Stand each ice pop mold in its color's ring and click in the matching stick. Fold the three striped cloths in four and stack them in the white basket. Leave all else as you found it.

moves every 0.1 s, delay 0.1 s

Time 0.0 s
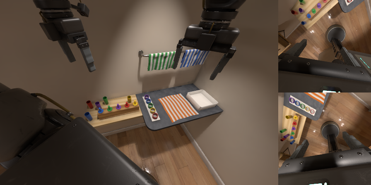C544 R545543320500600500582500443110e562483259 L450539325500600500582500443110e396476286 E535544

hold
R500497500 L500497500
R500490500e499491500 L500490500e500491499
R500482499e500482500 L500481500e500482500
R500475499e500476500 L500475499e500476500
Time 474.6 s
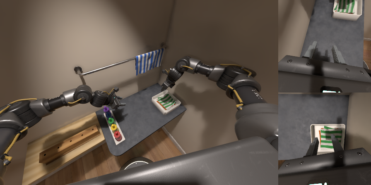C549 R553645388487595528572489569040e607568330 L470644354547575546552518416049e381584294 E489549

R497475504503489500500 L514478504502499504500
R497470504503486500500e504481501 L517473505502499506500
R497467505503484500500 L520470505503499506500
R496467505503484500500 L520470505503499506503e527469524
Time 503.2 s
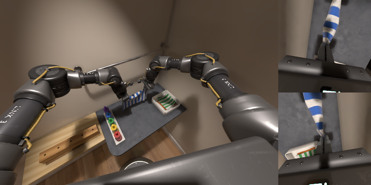C549 R512648386479597515449476582002e572559342 L474647363508594532551524417002e418559316 E489549

hold
hold
hold
hold
hold
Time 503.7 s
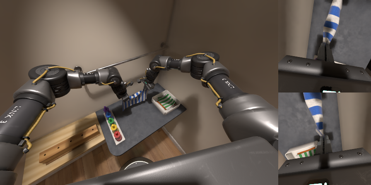C549 R512648386479597515449476582002e573559342 L474647363508594532551524417002e418559316 E489549

hold
R501504498 L501504498
R503509495 L503509495
R506515492 L505515492
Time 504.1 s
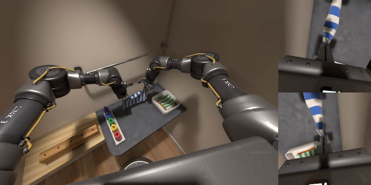C549 R512649385479597515449476582002e573559342 L475648363508594532551524417002e418559316 E489549

R507517491 L507518491
R508519490 L507519490501500500500
R508518488 L508519488
R509516486501500501500 L508517486501500500500e505511499
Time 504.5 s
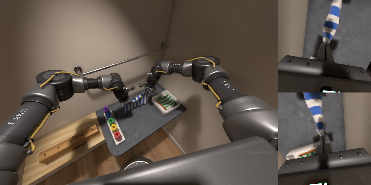C549 R514656382479597514449476582002e576564341 L477655359508594533551524417002e419564316 E489549

R510514484 L509515485501500500500e508508500
R511514483501500501500 L510514483502500501500e509508500
R511513483501500501500 L511514483e508512499
R510513483501500501500 L511513483501500501500e509512499
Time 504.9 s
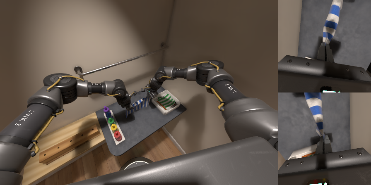C549 R518662376477596516449474582002e582568339 L481661353507594535551526418002e422568316 E489549

R510513484502500501500 L510514483501500501500
R510514484502500501500 L510514483502500501500
R510514484 L510514484
R510515484501500501500e513507494 L510514484502500501500
